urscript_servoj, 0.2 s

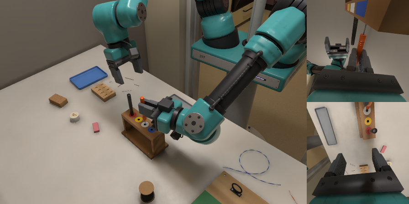R joints -16 41 85 -6 54 -66, 683 -107 204, 2 26 -96, 100 -9 0, 70. L joints 0 57 72 82 69 51, 741 17 171, 19 -98 0, 98 19 -1, 11. Camera 1120 442 690, -52 -54 -66, -67 74 -7
servoj([-0.2722, 0.7129, 1.4891, -0.1088, 0.9434, -1.1460]) # right
rq_move(64) # right
servoj([-0.0078, 1.0017, 1.2516, 1.4225, 1.1956, 0.8894]) # left
rq_move(225) # left

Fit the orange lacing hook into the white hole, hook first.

servoj([-0.0060, 1.0107, 1.2506, 1.4246, 1.1956, 0.8801]) # left
rq_move(234) # left
